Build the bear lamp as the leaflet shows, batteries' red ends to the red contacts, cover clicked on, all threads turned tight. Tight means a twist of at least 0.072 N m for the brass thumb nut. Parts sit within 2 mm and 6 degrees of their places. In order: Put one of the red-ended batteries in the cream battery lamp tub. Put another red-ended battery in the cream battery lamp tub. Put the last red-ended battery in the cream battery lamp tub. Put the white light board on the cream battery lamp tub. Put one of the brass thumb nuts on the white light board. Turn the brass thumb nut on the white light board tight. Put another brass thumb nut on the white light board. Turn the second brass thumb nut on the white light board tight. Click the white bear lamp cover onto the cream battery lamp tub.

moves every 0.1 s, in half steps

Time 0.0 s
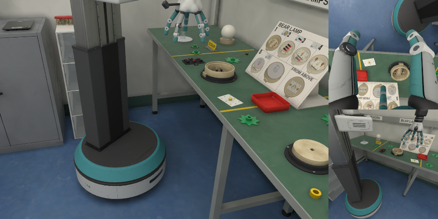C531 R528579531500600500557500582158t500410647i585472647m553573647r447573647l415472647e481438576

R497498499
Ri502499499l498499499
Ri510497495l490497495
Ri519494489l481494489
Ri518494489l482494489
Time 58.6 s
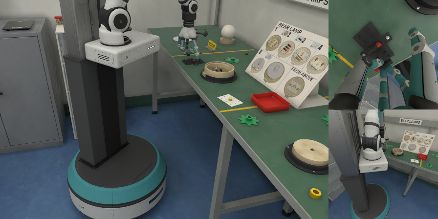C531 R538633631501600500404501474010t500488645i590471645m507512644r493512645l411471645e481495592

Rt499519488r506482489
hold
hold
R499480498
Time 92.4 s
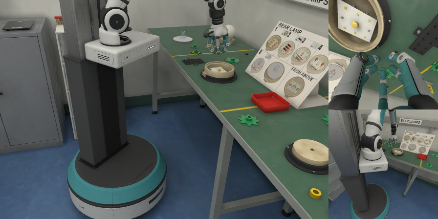C531 R580623615514599504513494599030t500477647i522493647m514519647r486518646l478493646e492499584

R509518581484406526500
R505534572487416521500
R502540545493446512500
R500536517498478504500
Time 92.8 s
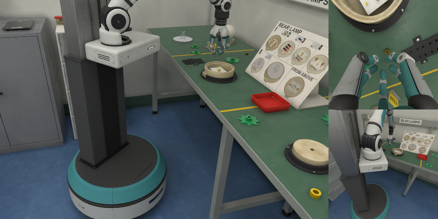C531 R581631628500600499463501593030t500477647i522493647m514519647r486518646l478493646e503509594

R498522501
R497508499502500499500
hold
hold
hold
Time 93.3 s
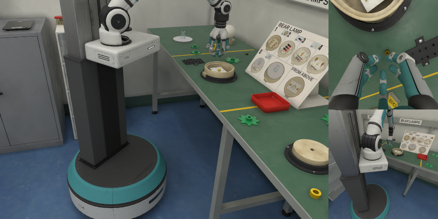C531 R581633628500600500463500593030t500477647i522493647m514519647r486518646l478493646e505511594

R495504496500484500500
R490510492500466500500
R485516488500444500500
R482522488500430500500
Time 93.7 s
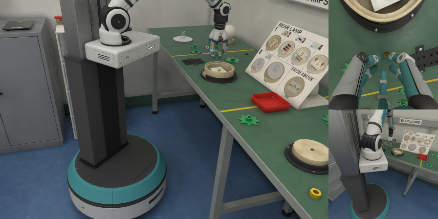C531 R580635627500600500442500581030t500477647i522493647m514519647r486518646l478493646e505511594

R482532488500434500500
R486538490500448500500
R491534494502470499500
R496522498
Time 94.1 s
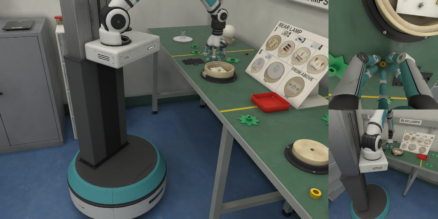C531 R577643625500600500416500554030t500477647i522493647m514519647r486518646l478493646e506513594

R497510499
hold
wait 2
Rt500504500i497501500m498497500r502498500l503501500
Rt500507500i494502500m496495500r504495500l506502500
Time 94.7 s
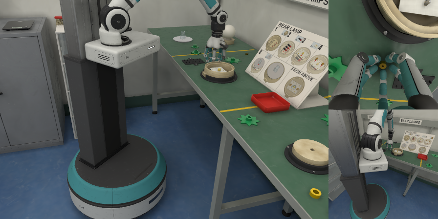C531 R577645625500600501415500553029t500477647i521493647m513518647r487518646l479493646e507513595

Rt500510500i491503500m494492500r506492500l509503500
Rt500503500i496502500m497497500r503497500l504501500
Rt500504498i493503497m496494497r504495497l506502497
Rt500507496i490504494m494491494r506491494l510503494
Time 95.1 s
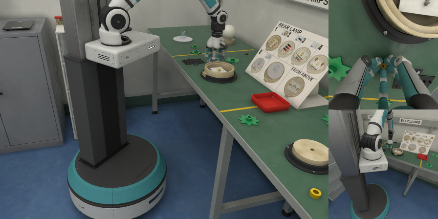C531 R577645625500600501416500553016t500484647i514495646m509513647r491513647l485495646e507513595

Rt500510494i487504492m492489492r507489492l512504492
Rt500508496i491503495m494492495r505492495l509503495
Rt500506497i494502496m495494496r504494496l507503496
hold
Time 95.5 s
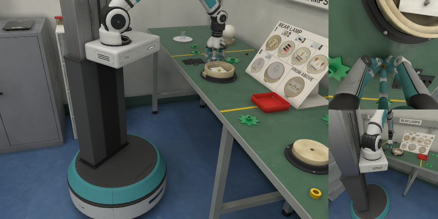C531 R577645625500600501416500553013t500486646i513496645m509512646r492512645l486495645e507513595

hold
R499480498l507503497
R499458498
R497428495499498498500
